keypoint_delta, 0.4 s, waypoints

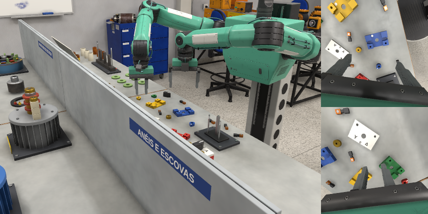R -87 509 1331, 0 100 0, -99 0 -14, 32. L 111 466 1309, 0 100 -1, 100 0 -3, 110. Base. Camera 622, 0 40 91, 100 -1 0

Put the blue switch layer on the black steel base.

R497512495499500499499500499 L506607525490500553508498448 B500500500
